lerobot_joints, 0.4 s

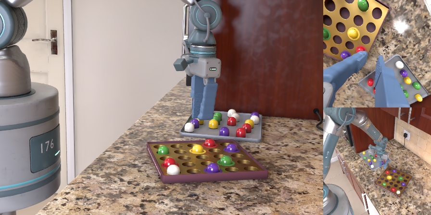R joints -16 34 111 0 36 -20, 518 137 79, -1 -1 -100, -59 81 0, 26. Torso joints 285. Camera 727 -976 361, -26 94 -23, 96 27 2
{"j1.pos": -15.9, "j2.pos": 33.7, "j3.pos": 110.8, "j4.pos": -0.4, "j5.pos": 36.1, "j6.pos": -20.0, "grip.pos": 29, "t1.pos": 284.6}

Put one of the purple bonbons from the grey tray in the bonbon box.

{"j1.pos": -22.1, "j2.pos": 40.9, "j3.pos": 98.8, "j4.pos": 0.3, "j5.pos": 40.8, "j6.pos": -14.3, "grip.pos": 29, "t1.pos": 284.6}
